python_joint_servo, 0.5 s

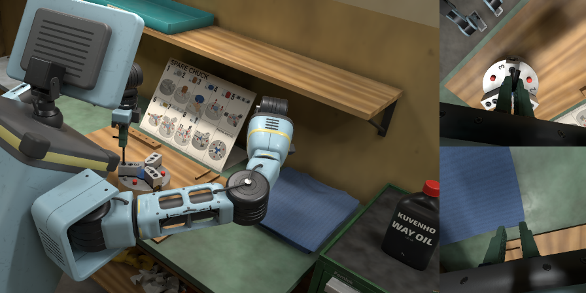R joints 131 42 -83 74 -87 106 -58, 601 -321 162, 0 -1 -100, -100 -1 0, 22. L joints 130 18 -72 110 108 -108 -136, 387 37 185, -2 3 -100, 79 61 0, 6. Torso joints 356. Base. Camera -377 -901 893, 69 52 -50, 65 -75 11
right.servo_j([2.284, 0.735, -1.447, 1.283, -1.514, 1.845, -1.012])
right.gripper.move(0.022)
left.servo_j([2.268, 0.306, -1.251, 1.915, 1.877, -1.883, -2.371])
left.gripper.move(0.006)
torso.move(0.356)
base.move(0.000, 0.000, 0.000)

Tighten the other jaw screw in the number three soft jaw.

right.servo_j([2.290, 0.734, -1.446, 1.283, -1.513, 1.849, -1.012])
left.servo_j([2.264, 0.303, -1.233, 1.917, 1.865, -1.902, -2.800])
left.gripper.move(0.000)
torso.move(0.353)
